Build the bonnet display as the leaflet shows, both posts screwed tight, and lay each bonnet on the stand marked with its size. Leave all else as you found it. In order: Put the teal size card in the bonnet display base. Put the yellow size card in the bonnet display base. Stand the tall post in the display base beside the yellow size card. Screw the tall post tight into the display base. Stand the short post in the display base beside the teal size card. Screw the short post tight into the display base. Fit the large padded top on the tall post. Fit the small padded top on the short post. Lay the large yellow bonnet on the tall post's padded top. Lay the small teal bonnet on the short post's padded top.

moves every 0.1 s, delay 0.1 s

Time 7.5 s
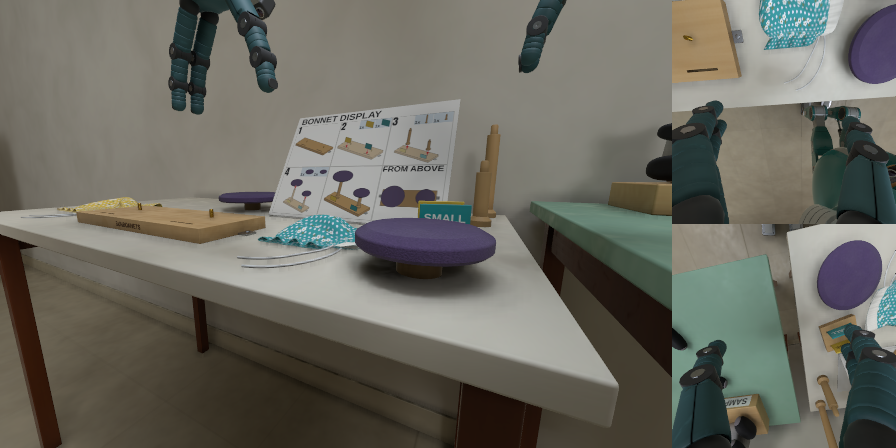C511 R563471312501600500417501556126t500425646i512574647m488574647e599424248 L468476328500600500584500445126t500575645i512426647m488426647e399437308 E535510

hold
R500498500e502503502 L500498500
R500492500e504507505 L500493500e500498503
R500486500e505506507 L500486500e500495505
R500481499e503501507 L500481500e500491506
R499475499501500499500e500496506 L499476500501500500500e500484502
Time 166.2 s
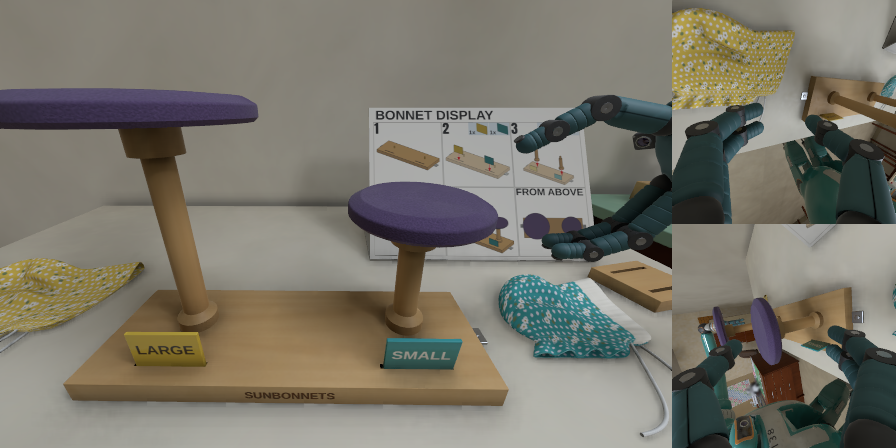C524 R553520312414547520545588488095t500444645i512556647m488556647e635453245 L390522319544590504589456509047t500533645i512469646m488469646e369470241 E500523

L485521510499503518500i500499500
L486522510500504518500
L488523508500504518500
L490522507500503517500
L494519504500503514500
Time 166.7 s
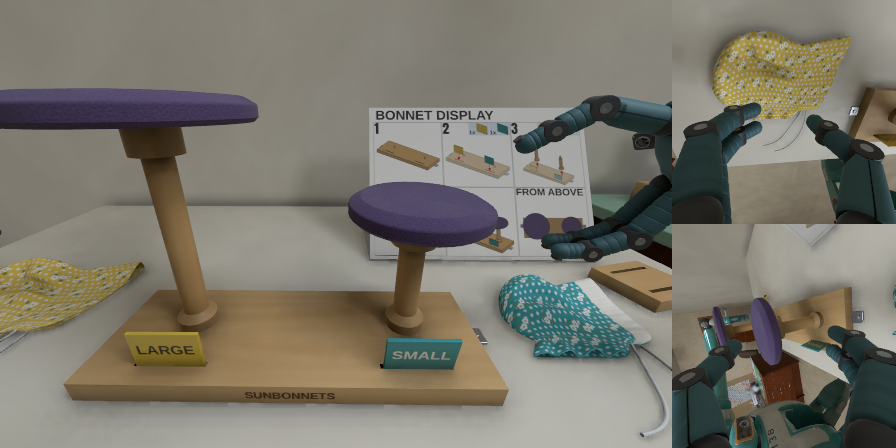C524 R552520312414547520545588488095t500444645i512556647m488556647e635453245 L382534323512599500599488504050t500534645i512467647m488468647e372472249 E500523

L498514502500502510500
L499507501
hold
hold
R500500500
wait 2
L492508503500503500500
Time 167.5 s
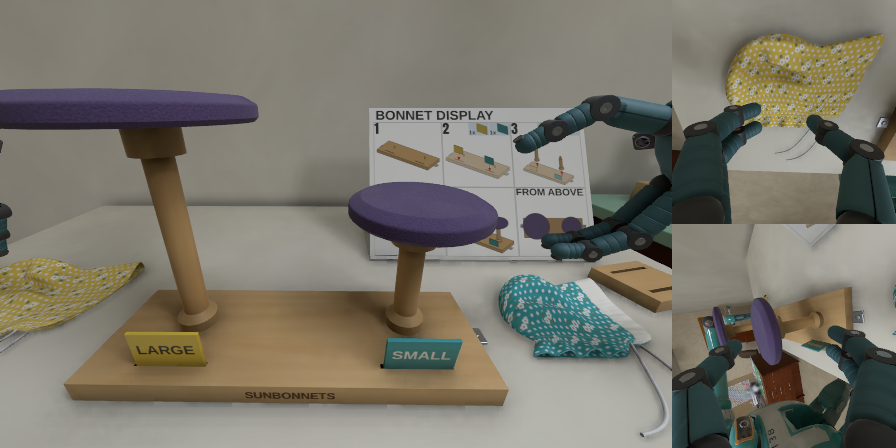C524 R552520312414547520545588488095t500444645i512556647m488556647e635453245 L380539324500600499600500502050t500534645i512467647m488467647e374474251 E500523

L484516507500506500500
L478522510500508500500
L476524511500509500500
L477526510500508500500
L481526508500507500500
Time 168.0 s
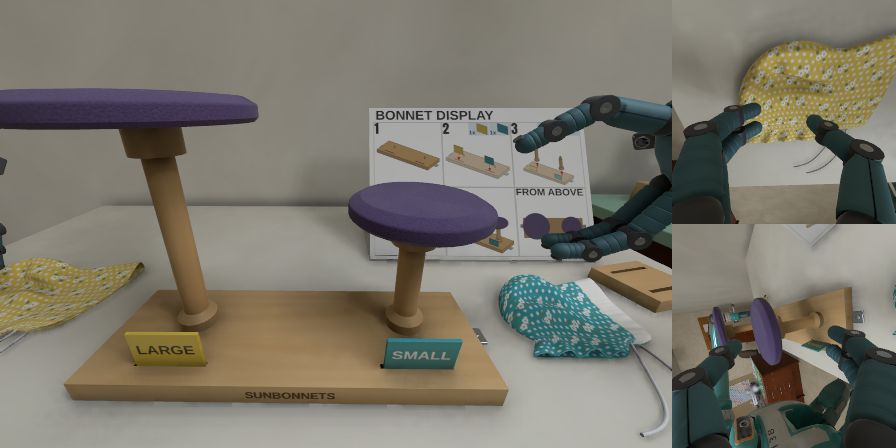C524 R552520312414547520545588488095t500444645i512556647m488556647e635453245 L371548328500600499600500491050t500534645i512467647m488467647e377479255 E500523

L488527505
L496528502501502501500
L499524500
L500518499
L501516499
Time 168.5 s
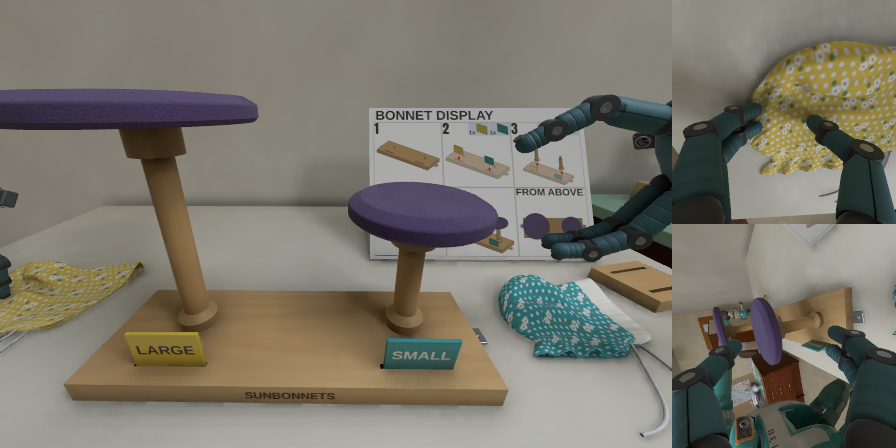C524 R552520312414547520545588488095t500444645i512556647m488556647e635453245 L365560330499600500599501484048t500534645i512469645m488469646e381486259 E500523

L501516499498500499500i500497502m500498501
hold
Lt500500501m500497501
Li500496503
L501515498t500497501i500501502m500502501
L501511499t500496501i500503502m500504501
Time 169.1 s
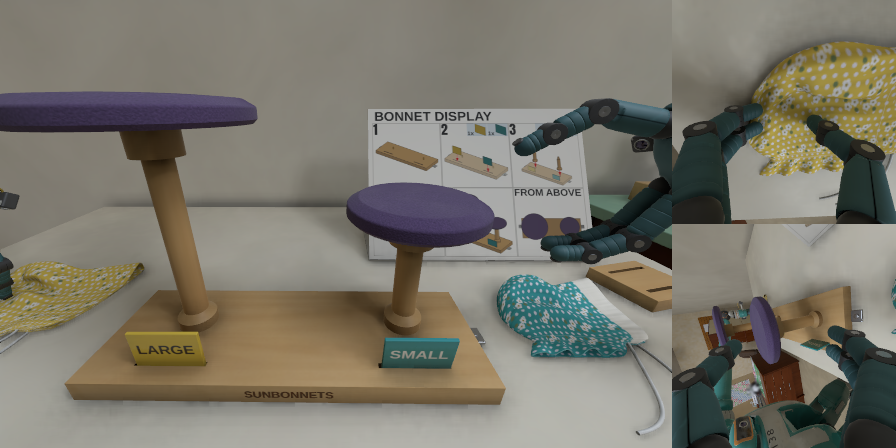C524 R552521312414547520545588488095t500444645i512556647m488556647e634454246 L365561331499600501599502485048t500534645i512469645m488468646e381487260 E500523

L501507499
Lt500495500i500504501m500504501
Lt500494500i500504501m500505501
L502507498i500504500m500505500
Lt500494500i500504500m500505500
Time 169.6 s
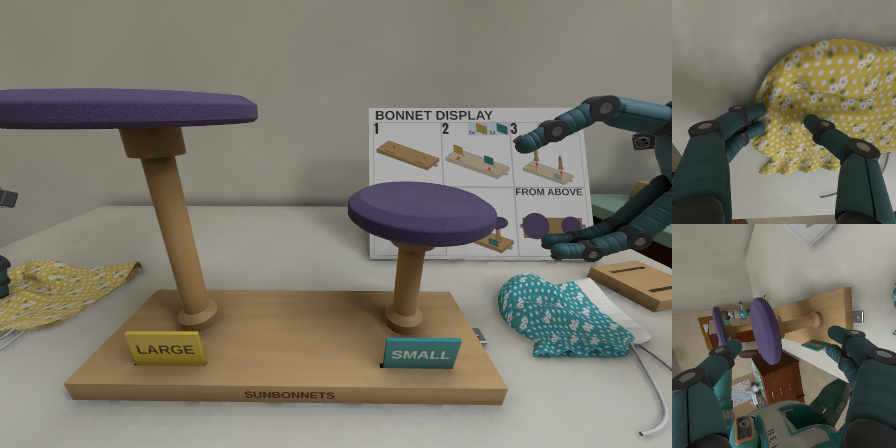C524 R552520312414547520545588488095t500444645i512556647m488556647e635453246 L365560331499600500599501484041t500530646i512472646m488471647e381486260 E500523

Lt500494500i500505500m500505500
Lm500505500
Lt500494500i500504501m500505500
Lt500494499i500504500m500505500
Li500504500m500504500
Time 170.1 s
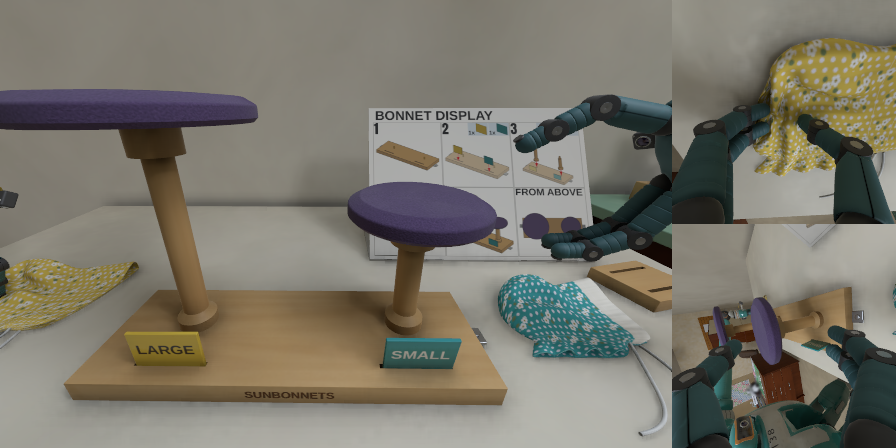C524 R552520312414547520545588488095t500444645i512556647m488556647e635453246 L365560331499600500599501484030t500523646i512477646m488477646e381486260 E500523

Lt500495500i500504500m500504500
Lt500496500m500504500
Lt500496501i500503501
Lt500496501i500503501m500504501
Lt500495500i500503501
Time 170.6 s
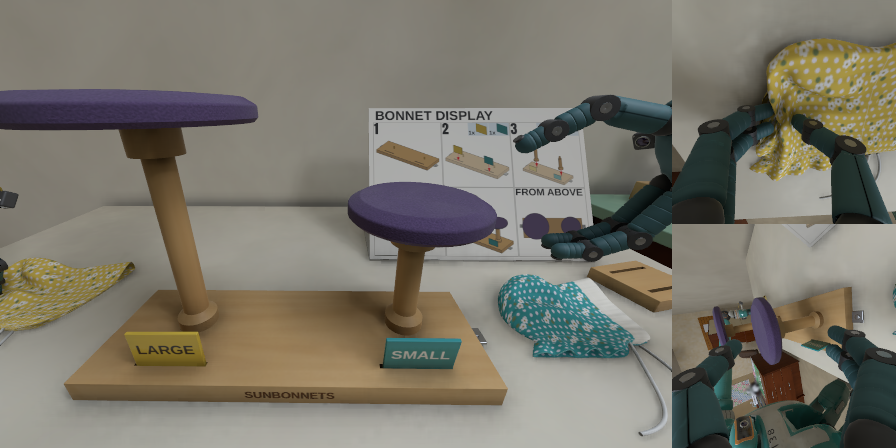C524 R552520312414547520545588488095t500444645i512556647m488556647e635453246 L365560331499600500599501484019t500517645i512481646m488481646e381486260 E500523

Lt500494500i500504501m500504501
Lt500494500i500504500m500505500
Lt500495500i500504500m500505500
Lt500494500i500504500m500505500
Lt500494500i500504501m500505500
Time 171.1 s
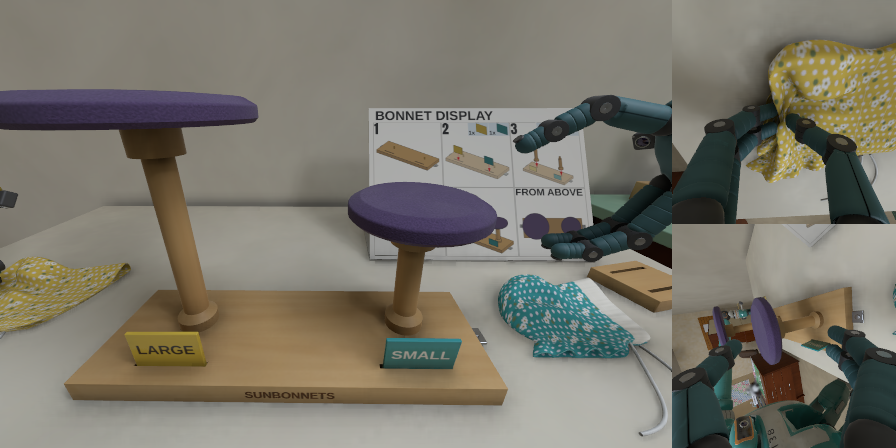C524 R552520312414547520545588488095t500444645i512556647m488556647e635453246 L365560331499600500599501484007t500509646i512486646m488486647e381486260 E500523

Lt500499500i500504501m500501500
Li500505500
Lt500493497i500504498m500505498
Lt500483492i500510495m500512495
Lt500476486i500516492m500518492
Lt500475485i500518492m500520491
hold
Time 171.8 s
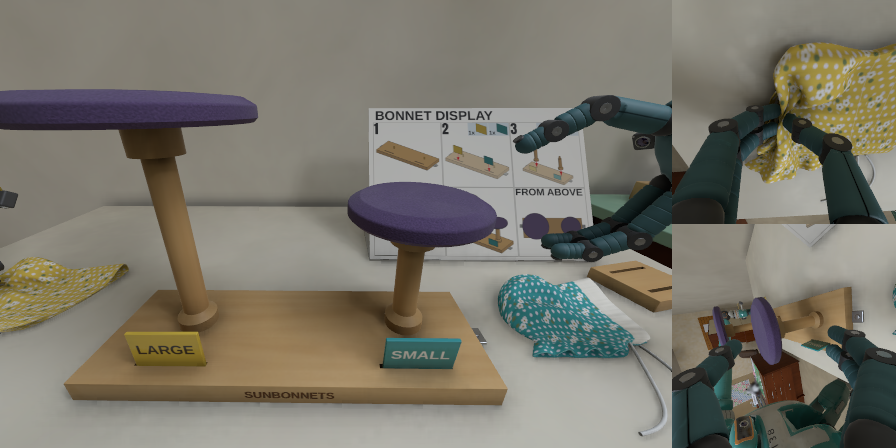C524 R552520312414547520545588488095t500444645i512556647m488556647e635453246 L365560330499600500599501484000t500506645i512489646m488488646e381486260 E500523

hold
L501494499
L501479499
L500463501
L500456500500497500500
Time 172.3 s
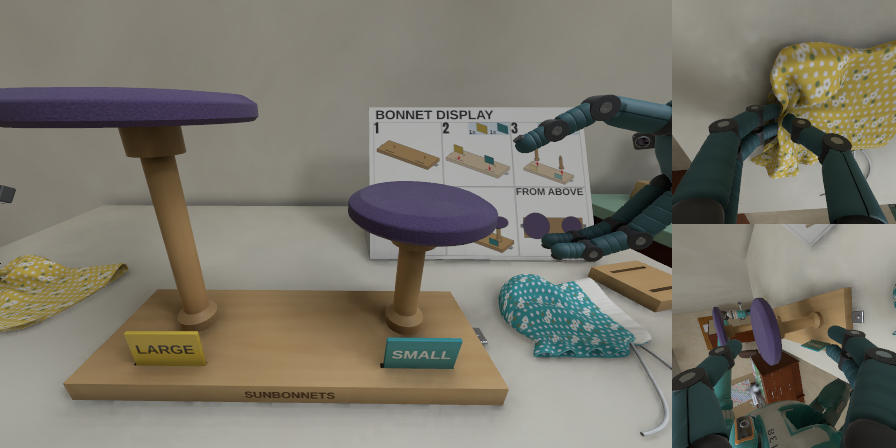C524 R553520312414547520545588488095t500444645i512556647m488556647e635453245 L366556330499600499599500484000t500505645i512489646m488488646e380484259 E500523

L501454500500486500500
L502453500500475500500
L503453500500469500500
L504453500500466500500
L506453500500466500500m500518492
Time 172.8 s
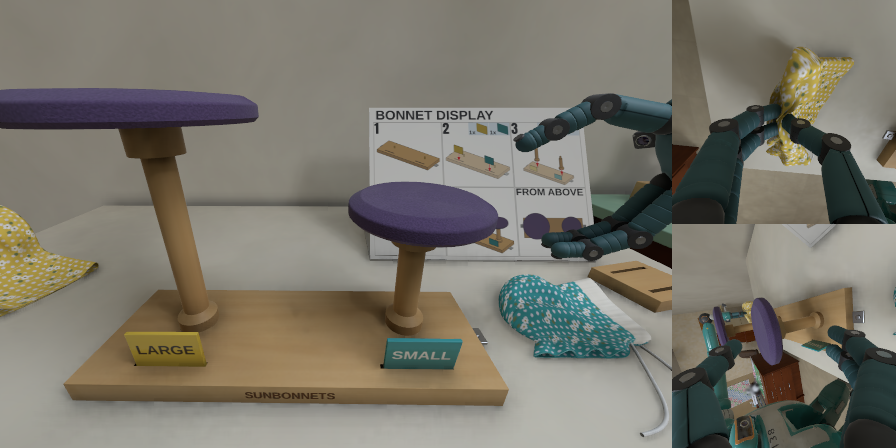C524 R552520312414547520545588488095t500444645i512556647m488556647e635453245 L366531330500600500599500516000t500504645i512489646m488489646e377472256 E500523

L508454499499466501500
L511455499499465501500
L514456498500465500500
L516458497500466500500
L519459497500466501500
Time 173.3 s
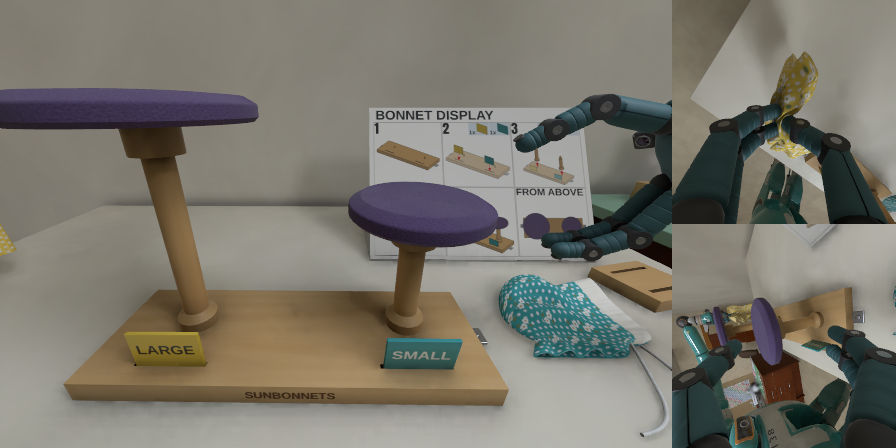C524 R552520312414547520545588488095t500444645i512556647m488556647e635453245 L372506329500600500570500572000t500503644i512489646m488490646e378462257 E500523

L522460497500466501500
L525462496500466500500e506478502
L528464496500466500500t500479487e507472500
L530465495500465501500e508472501
L532469494500465501500e508476501
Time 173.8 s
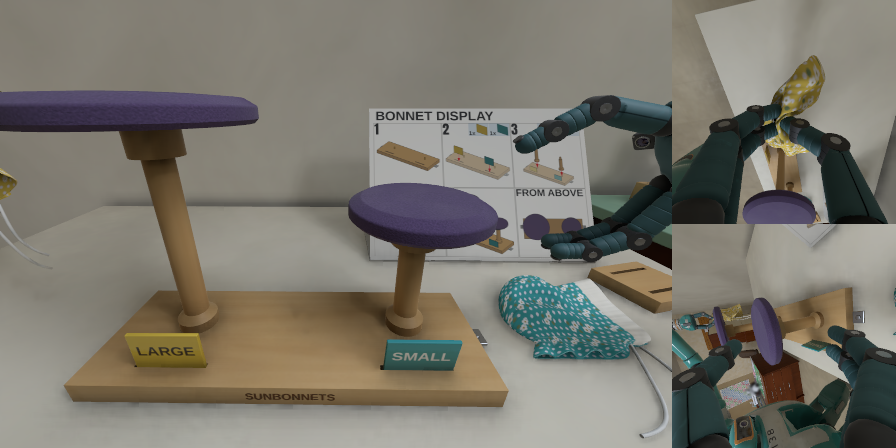C524 R552520312414547520545588488095t500444645i512556647m488556647e635453245 L384485327500600500513500599000t500503644i512490646m488490646e381451258 E500523

L534470494500466500500e509475499
L535471493501466500500e510475500
L537474493500465500500e512476501
L538476492500465500500e513476502
L539479492500466500500e512479500
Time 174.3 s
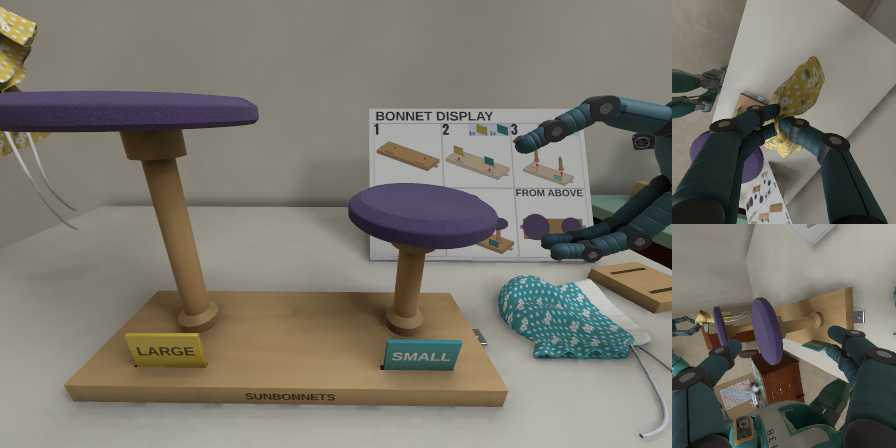C524 R552520312414547520545588488095t500444645i512556647m488556647e635453245 L403469324500600500451500587000t500503644i512490646m488490646e386437258 E500523

L540481491501466500500
L541484491501465500500e513483504
L543490490500466500500e514482503
Re499499502 L545495488500469500500e514484502
L546505488500481500500
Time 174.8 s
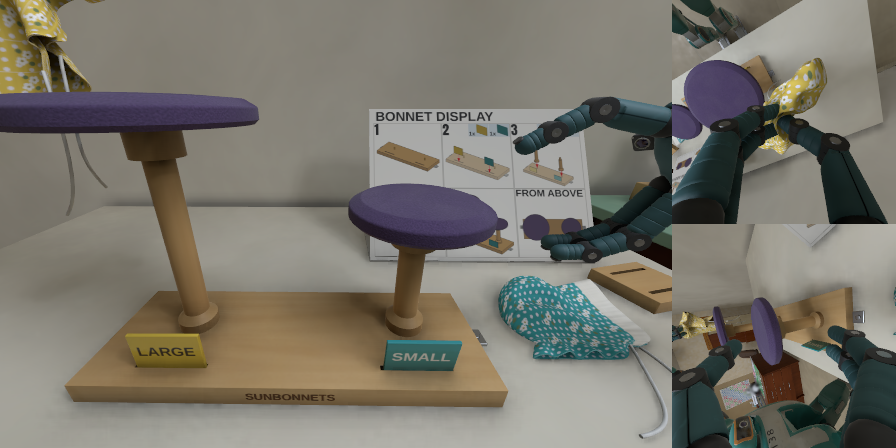C524 R552521312414547520545588488095t500444645i512556647m488556647e635454245 L426460320500600500409500541000t500502644i512490646m488490646e393427259 E500523

L545513487500493500500
L545513487
L545517487
L540520489
L534522490
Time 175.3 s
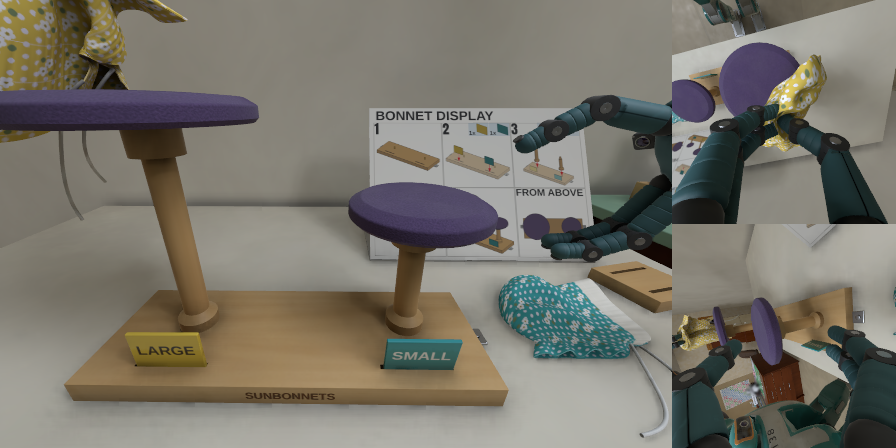C524 R552520312414547520545588488095t500444645i512556647m488556647e635453246 L451465313499600500403499525000t500502644i512490646m488490646e400424264 E500523

L528524492
L523524493
L521526494e509503508
L520527494
L519527494
